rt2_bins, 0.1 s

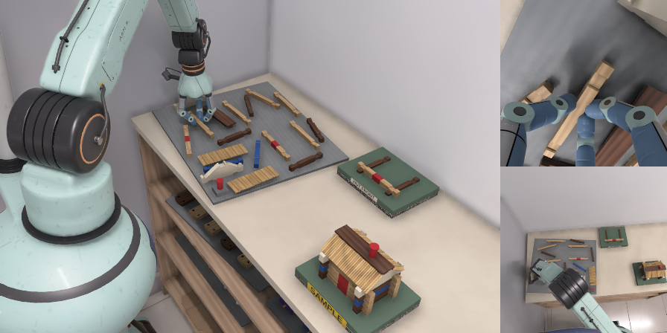R 412 346 30, 4 0 -100, 100 -2 4, 7, tips 0 -16 146, 6 7 144, -7 7 144. Base. Camera -150 -731 828, 44 65 -63, 83 -56 0

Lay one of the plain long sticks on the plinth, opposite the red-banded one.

0 133 121 136 128 128 128 255 128 128 128 128 128 128 128 128 128 128 128 128
